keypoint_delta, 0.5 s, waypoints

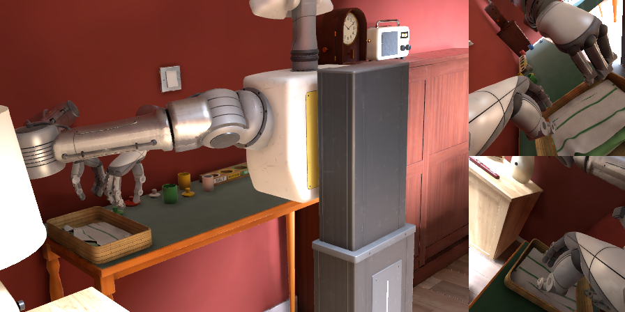R -308 470 1438, 0 100 0, -74 0 -67, 32, tips 15 27 134, 25 75 135, 6 75 135, -11 76 132. L -431 469 1515, 0 100 0, -74 0 -67, 31, tips 15 -27 134, 25 -75 135, 6 -75 135, -11 -76 132. Base. Camera 596, -1 24 97, 100 4 0

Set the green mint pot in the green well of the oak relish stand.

R500500500504500502497500496t500500500i500500500m500500500r500500500 L486500479497501497503501503t500500500i500501500m500501500r500501500 B505478500
